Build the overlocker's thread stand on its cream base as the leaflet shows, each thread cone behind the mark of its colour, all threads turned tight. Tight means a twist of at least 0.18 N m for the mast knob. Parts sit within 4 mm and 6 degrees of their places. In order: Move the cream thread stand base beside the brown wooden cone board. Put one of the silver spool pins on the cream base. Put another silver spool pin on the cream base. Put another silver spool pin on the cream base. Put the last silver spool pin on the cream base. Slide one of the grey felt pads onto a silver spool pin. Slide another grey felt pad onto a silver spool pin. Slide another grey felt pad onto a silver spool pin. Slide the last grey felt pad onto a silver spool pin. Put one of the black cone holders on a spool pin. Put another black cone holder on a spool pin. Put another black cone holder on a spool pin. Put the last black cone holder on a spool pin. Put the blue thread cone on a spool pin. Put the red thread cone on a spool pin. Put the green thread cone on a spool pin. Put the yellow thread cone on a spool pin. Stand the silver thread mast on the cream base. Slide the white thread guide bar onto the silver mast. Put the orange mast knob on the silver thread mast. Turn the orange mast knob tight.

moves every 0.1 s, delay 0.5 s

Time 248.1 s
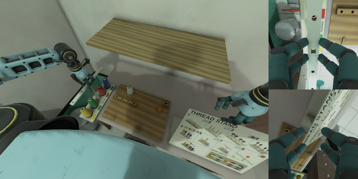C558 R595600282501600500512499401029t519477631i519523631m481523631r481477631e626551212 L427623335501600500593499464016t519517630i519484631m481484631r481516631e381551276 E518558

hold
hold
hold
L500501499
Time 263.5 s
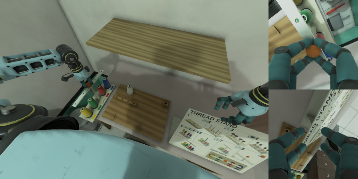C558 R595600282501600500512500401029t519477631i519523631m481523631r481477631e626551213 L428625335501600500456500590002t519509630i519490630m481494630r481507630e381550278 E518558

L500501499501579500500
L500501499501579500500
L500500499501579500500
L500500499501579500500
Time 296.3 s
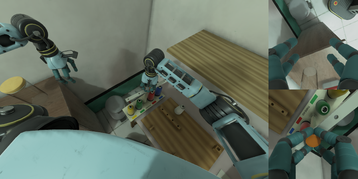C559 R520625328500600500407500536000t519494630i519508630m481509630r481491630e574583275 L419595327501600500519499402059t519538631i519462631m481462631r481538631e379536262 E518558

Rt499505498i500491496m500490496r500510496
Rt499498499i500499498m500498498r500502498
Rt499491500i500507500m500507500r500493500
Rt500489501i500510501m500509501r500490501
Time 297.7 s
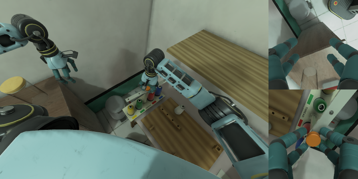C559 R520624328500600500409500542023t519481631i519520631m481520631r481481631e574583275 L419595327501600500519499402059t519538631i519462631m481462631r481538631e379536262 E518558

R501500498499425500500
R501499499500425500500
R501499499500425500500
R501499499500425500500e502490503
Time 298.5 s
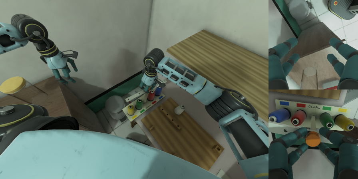C559 R520624328500600500442500418021t519482631i519519631m481519631r481481631e578576278 L419595327501600500519499402059t519538631i519462631m481462631r481538631e379536262 E518558

R501499498500425500500
R501499499500425500500
R501499498500425500500
R500499499500425500500
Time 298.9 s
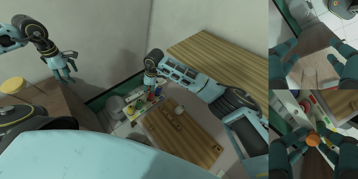C559 R520625328501600500517500402021t519482631i519519631m481519631r481481631e579573279 L419595327501600500519499402059t519538631i519462631m481462631r481538631e379536262 E518558

R500499498499425500500
R501499499499425500500
R501500498499425500500
R501499499500425500500
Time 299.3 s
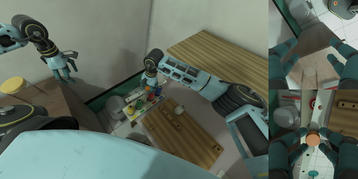C559 R520625328501600500582500443021t519482631i519519631m481519631r481481631e580569279 L419595327501600500519499402059t519538631i519462631m481462631r481538631e379536262 E518558

R501500498500425500500e500496501
R501499499500425501500
R501499499500425500500
R501499499499425500500
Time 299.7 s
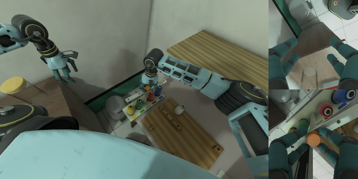C559 R520625328501600500600499508021t519482631i519519631m481519631r481481631e580567280 L419595327501600500519499402059t519538631i519462631m481462631r481538631e379536262 E518558

R501500498499425500500
R500500498499425500500
R500499499500436500500
R500499499500457500500
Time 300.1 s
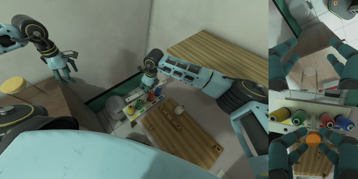C559 R520625328501600500557499582021t519482631i519519631m481519631r481481631e580565280 L419595327501600500519499402059t519538631i519462631m481462631r481538631e379536262 E518558

hold
hold
Rt500505500i500495500m500495500r500505500
hold
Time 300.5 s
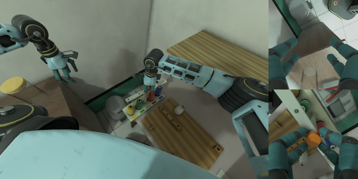C559 R520625328501600500483500599021t519482631i519519631m481519631r481481631e580563281 L419595327501600500519499402059t519538631i519462631m481462631r481538631e379536262 E518558

Rt500505500m500495500
Rt500506500i500495500m500495500r500505500
Rt500505500i500495500m500495500r500505500
Rt500506500m500495500r500505500
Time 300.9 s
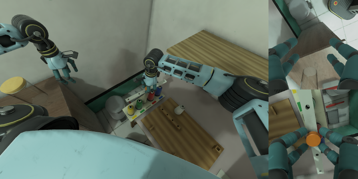C559 R520625328501600500464500593020t519482631i519518631m481518631r481482631e580562281 L419595327501600500519499402059t519538631i519462631m481462631r481538631e379536262 E518558

Rt500506500i500495500m500499500r500501500
Rt500501499i500495500m500500499r500499500
Rt500502499i500499500m500497499r500502500
Rt500505497i500495497m500491497r500507497
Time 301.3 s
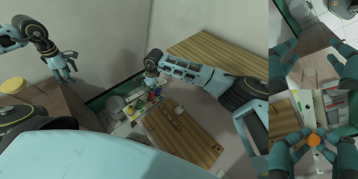C559 R520625328501600500464500593007t519489631i519512631m481513632r481487631e580562281 L419595327501600500519499402059t519538631i519462631m481462631r481538631e379536262 E518558

Rt500509496i500490495m500487495r500512495
Rt500511495i500487493m500484493r500515493
R501499498500512500500t500508497i500490496m500487495r500511496
R501499498500533500500t499505498i500493497m500490496r500509497
R501499498501553500500r500508497
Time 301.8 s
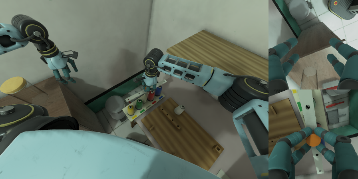C559 R520625328501600500464500593003t519491631i519510632m481512632r481488632e580562281 L419595327501600500519499402059t519538631i519462631m481462631r481538631e379536262 E518558

R501499498501566500500
R501499498501572501500t499506498i500491496m500489495r500509496
R501499499501574501500t499507497i500490495m500488494r500511495e500509498
R501499499501575501500i500489495m500486494r500512495
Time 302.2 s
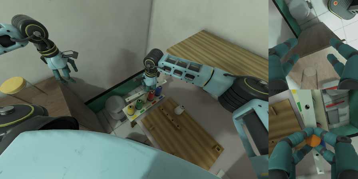C559 R520625328501600500474500596000t519494630i519508630m481510631r481491630e580563281 L419595327501600500519499402059t519538631i519462631m481462631r481538631e379536262 E518558

R501499499500575500500
R501499498500575500500
R501499498500575500500m500487494
R500499498501575500500
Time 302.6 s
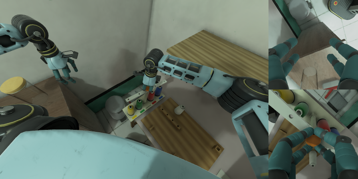C559 R520625328501600500543500590000t519495630i519508630m481510631r481491630e580564280 L419595327501600500519499402059t519538631i519462631m481462631r481538631e379536262 E518558

R500499498501575500500
R500499498501576500500
R501499499501576500500e496512498
R501499499500576500500
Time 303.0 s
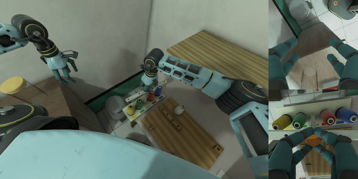C559 R520625328500600500594500533000t519495630i519508630m481510631r481491630e580566280 L419595327501600500519499402059t519538631i519462631m481462631r481538631e379536262 E518558

R501499498500575500500
R501499498500563500500
R501499498501542500500
hold
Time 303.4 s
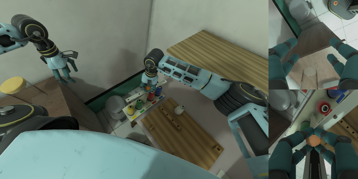C559 R520625328500600500590500456000t519495630i519508630m481510631r481491630e580569279 L419595327501600500519499402059t519538631i519462631m481462631r481538631e379536262 E518558

Rt499506497i500491496m500489495r500509496
R500499499500503500500t499505498i500493497m500491496r500507497
hold
hold
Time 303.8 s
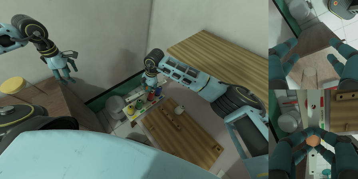C559 R520625328500600500542500409000t519495630i519508630m481510631r481491630e579572279 L419595327501600500519499402059t519538631i519462631m481462631r481538631e379536262 E518558

hold
R501499498500523500500
R501499498500545500500
R501499498500565500500
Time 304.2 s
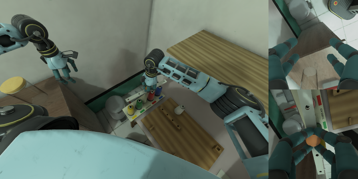C559 R520625328500600500535500406000t519495630i519509630m481510631r481491631e579572279 L419595327501600500519499402059t519538631i519462631m481462631r481538631e379536262 E518558

R501499498500573500500
R501499498500576500500t500506497i500490496m500488495r500510496
R501500498500573499500t500507497i500489495m500487494r500511495
R500499499500555499500t499505498i500493497m500490496r500507497
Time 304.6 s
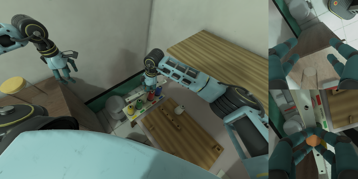C559 R520625328500600500519500402000t519494630i519509631m481510631r481491630e579573278 L419595327501600500519499402059t519538631i519462631m481462631r481538631e379536262 E518558

R500499498500533500500i500493497
Rt499507497i500492496m500489496r500507497
Ri500491495m500488494r500508496
R501500498500502500500t500509496i500490495m500486494r500509496
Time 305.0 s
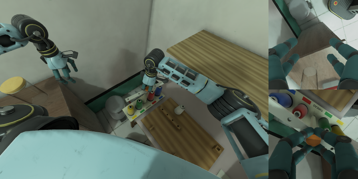C559 R520625328500600500445500416000t519494631i519508630m481509631r481493630e578576277 L419595327501600500519499402059t519538631i519462631m481462631r481538631e379536262 E518558

Ri500490495
R500499498500504500500r500509496
R500499498500517500500
R501499499500533500500
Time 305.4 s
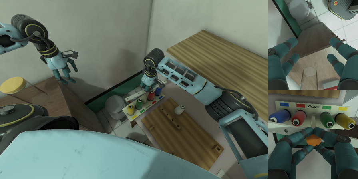C559 R520625328500600500424500435000t519493631i519507630m481510631r481494630e577577277 L419595327501600500519499402059t519538631i519462631m481462631r481538631e379536262 E518558

R501500498500546500500
R501500498500550500500e493511497
R500500498500539500500
R500500498500524500500
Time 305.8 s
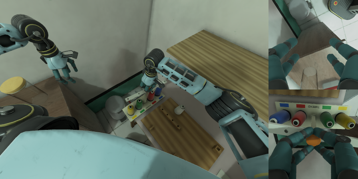C559 R520625328500600500422500438000t520494631i519507630m481509631r481494629e577577277 L419595327501600500519499402059t519538631i519462631m481462631r481538631e379536262 E518558

hold
hold
hold
hold
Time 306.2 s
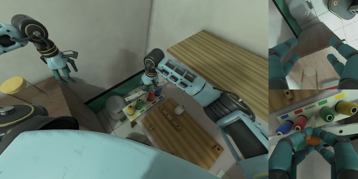C559 R520625328500600500402500479000t520494631i519505629m481509631r481495629e576580276 L419595327501600500519499402059t519538631i519462631m481462631r481538631e379536262 E518558

R501500498500505500500m500487494
R501500498500509500500t499504498i500497498m500492496r500502498
R501500498500512500500t499495500i500506501m500502499r500493501
R500500498500514500500t499489500i500512502m500509500r500487502
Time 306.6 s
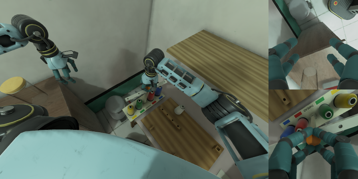C559 R520625328500600500401500488000t520494631i519505629m481509631r481496629e576580276 L419595327501600500519499402059t519538631i519462631m481462631r481538631e379536262 E518558

R501499498500514500500t499489500i500515502m500509500r500485502
R501499498500514500500t499490500i500517503m500509500r500483503
R501499498500514500500t500496500i500516503m500504500r500483503
Rt500499500i500506501m500501500r500492501
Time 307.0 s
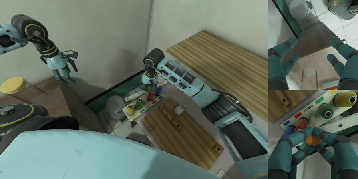C559 R520625328500600500400500494000t519492631i519505629m481510631r481495628e575581276 L419595327501600500519499402059t519538631i519462631m481462631r481538631e379536262 E518558

R501499499500489500500i500500501r500500501
R501499499500465500500t500501500i500497500r500503500
R501499499500444500500
R501499499500434500500
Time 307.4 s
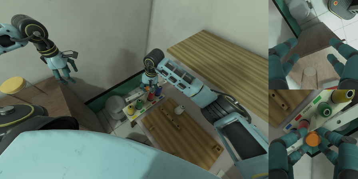C559 R520625328500600500400500508023t518480631i519520631m481519631r481480631e575581276 L420595327501600500519499402059t519538631i519462631m481462631r481538631e379536262 E518558

R501499499500430500500
R501499499500429500500r500501500
R500499499500429500500
R500500498500428500500
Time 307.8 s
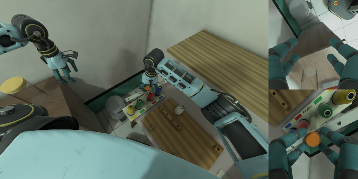C559 R520625328501600500401501485022t518481631i519520632m481519631r481480631e576580276 L419595327501600500519499402059t519538631i519462631m481462631r481538631e379536262 E518558

R501500498500428500500
R501499498500428500500
R501499498499429500500
R501499499499432500500e501493502
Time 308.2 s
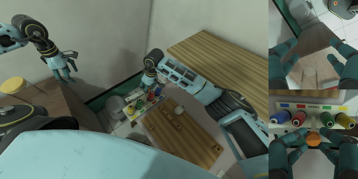C559 R520625328501600500437501422022t518481631i519519631m481519631r481481631e577576278 L419595327501600500519499402059t519538631i519462631m481462631r481538631e379536262 E518558

R501499499500449500500
hold
hold
hold
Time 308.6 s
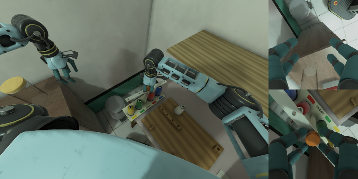C559 R520625328501600500507500400022t518481631i519519631m481519631r481481631e579572279 L419595327501600500519499402059t519538631i519462631m481462631r481538631e379536262 E518558

hold
hold
Rt500494500i500505500m500506500r500494500
R500500499500501500500
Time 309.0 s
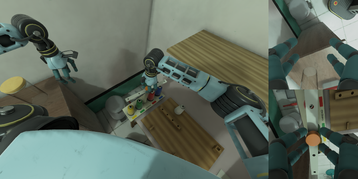C559 R520624328501600500549500413022t518481631i519519631m481519631r481481631e579571279 L419595327501600500519499402059t519538631i519462631m481462631r481538631e379536262 E518558

hold
R501501498
R501507498
R501513498t500504500i500494500m500495500r500505500
R501513499m500495500
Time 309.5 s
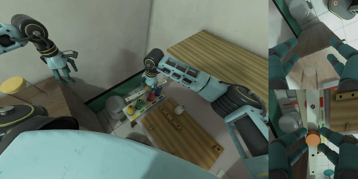C559 R520624328501600500550500413023t518480631i519520631m481520631r481480631e579571279 L419595327501600500519499402059t519538631i519462631m481462631r481538631e379536262 E518558

Rt500504500r500505500
Rt500504500i500494499m500495500r500505500
Rt500504500i500494499m500495500r500505500
Rt500504500i500494500r500505500
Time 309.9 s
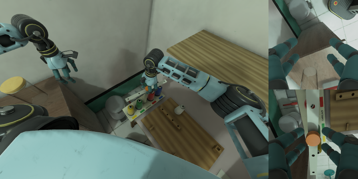C559 R520626328501600500549500413032t518476631i519524631m481525631r481475631e579572279 L419595327501600500519499402059t519538631i519462631m481462631r481538631e379536262 E518558

Rt501500500i500499500m500499500r500501500
Rt500503499i500494498m500495498r500506498
Rt500506498i500489495m500490496r500511496
Rt500509497i500486494m500487495r500514494
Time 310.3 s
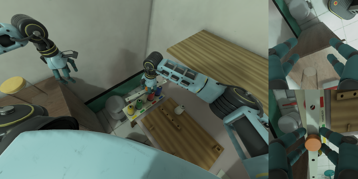C559 R520628328501600500549500413020t518481631i519517631m481519631r481481631e579573279 L419595327501600500519499402059t519538631i519462631m481462631r481538631e379536262 E518558

hold
R501499498500497500500r500513495
R501499498500494500500
R501499498500491500500
R500499498500490500500
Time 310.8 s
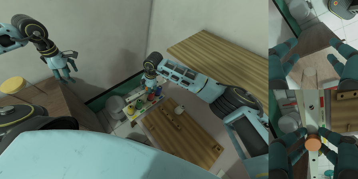C559 R520628328501600500549500413018t519482631i519516631m481517631r481483631e579573279 L419595327501600500519499402059t519538631i519462631m481462631r481538631e379536262 E518558

hold
hold
R501499499500498501500
hold
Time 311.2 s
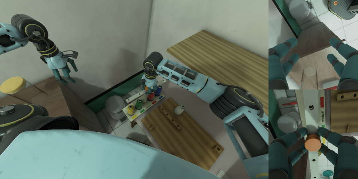C559 R520628328501600500553500415017t519482631i519515631m481517631r481483631e579573279 L419595327501600500519499402059t519538631i519462631m481462631r481538631e379536262 E518558

hold
R501499498500500500500
Rt500506498i500490497m500491497r500509497
R500499498t500502499i500497499m500497499r500503499
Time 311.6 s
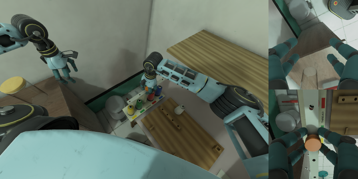C559 R520628328501600500558500419017t519482631i519515631m481517631r481483631e579572279 L419595327501600500519499402059t519538631i519462631m481462631r481538631e379536262 E518558

Rt500499500i500501500m500501500r500499500
Rt500497500i500503500m500503500r500497500
Rt500495500i500505500m500505500r500495500
Rt500494500i500508500m500506500r500494500
Rt500497500i500506500
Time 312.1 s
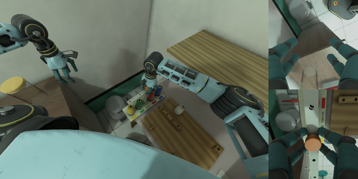C559 R520628328500600500558500419017t519482631i519516631m481517631r481483631e579572279 L419595327501600500519499402059t519538631i519462631m481462631r481538631e379536262 E518558

hold
R501498499i500501500m500501500r500499500
R501489499
R501478499
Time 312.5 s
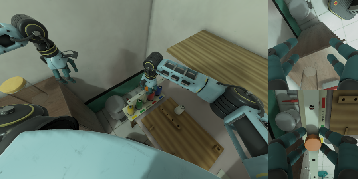C559 R520628328501600500558500419025t519478631i519519631m481520631r481479631e579572279 L419595327501600500519499402059t519538631i519462631m481462631r481538631e379536262 E518558

R501468498
R501463496500499500500t500494500i500506500m500506500r500494500
R502461488500496500500t500486500i500514500m500514500r500486500
R504461478500493500500
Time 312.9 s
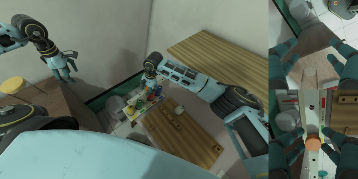C559 R520628328501600500558500419032t519476631i519524631m481524631r481476631e579572279 L419595327501600500519499402059t519538631i519462631m481462631r481538631e379536262 E518558

R506463465500488500500
R509467454500484500500e527483492
R510469446499481500500e530480490
R511471444499481500500e531473489
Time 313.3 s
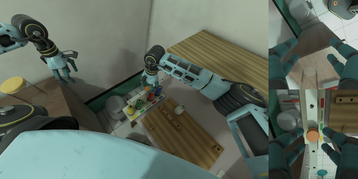C559 R520618327500600500559500419042t519471631i519529631m481529631r481471631e580568280 L419595327501600500519499402059t519538631i519462631m481462631r481538631e379536262 E518558

R510475448499482500500e527475489
R508480456499485500500
R506487470498490499500
hold
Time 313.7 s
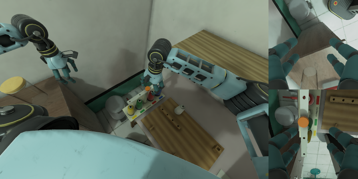C559 R522607316500600501570501429059t519462631i519538631m481538631r481462631e588563277 L419595327501600500519499402059t519538631i519462631m481462631r481538631e379536262 E518558

R502497492
R501499496499499500500
hold
hold
